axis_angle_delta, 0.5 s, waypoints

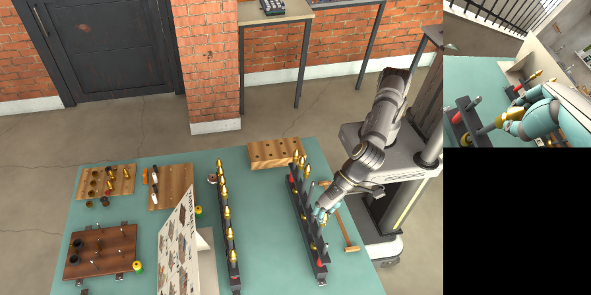R 457 424 223, 4 3 -100, 94 33 5, 7, tips 14 29 104, 20 52 106, 5 45 103. Base. Camera 765 896 1070, -5 -68 -73, -99 12 -5

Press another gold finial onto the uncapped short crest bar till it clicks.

position: 0.1 0.0 -1.0; gripper: 0.7; thumb: 0.0 0.0 0.0; index: 0.0 -0.3 -0.1; middle: 0.0 0.2 0.1
base: 0.0 0.0 0.0
